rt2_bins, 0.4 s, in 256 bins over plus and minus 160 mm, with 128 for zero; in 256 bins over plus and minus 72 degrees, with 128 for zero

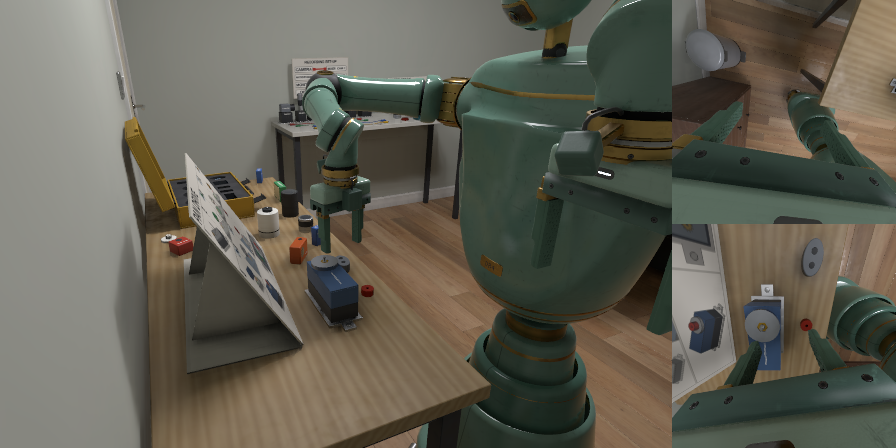R 419 -130 125, 0 1 -100, -97 -25 0, 66. L 369 347 275, 0 0 -100, 0 -100 0, 110. Base. Camera 717 570 476, -35 -86 -38, -92 38 -1

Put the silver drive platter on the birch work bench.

0 151 122 104 128 128 107 102 128 128 128 128 128 128 0 128 128 128
